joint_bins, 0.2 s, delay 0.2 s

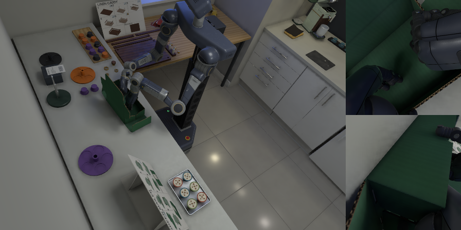R joints 56 15 -74 94 45 -40 -107, 548 -72 38, 86 -2 -51, -1 100 -6, 0, tips 18 37 106, 19 51 108, 7 44 63, -10 42 56, -22 42 51. L joints 17 50 -65 84 43 -100 55, 439 33 50, -53 -7 -85, -85 -4 53, 59, tips 22 -35 123, 21 -106 124, 2 -112 124, -12 -107 121, -28 -105 102. Torso joints 633. Base. Camera 964 965 1334, -43 -44 -79, -84 52 16

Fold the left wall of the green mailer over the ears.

128 128 128 128 128 128 128 0 128 128 128 128 128 128 128 128 128 128 128 128 128 128 128 127 131 131 131 130 123 130 135 123 146 134 128 138 128 129 150 131 128 135 128 128 132 130 128 128 128 128
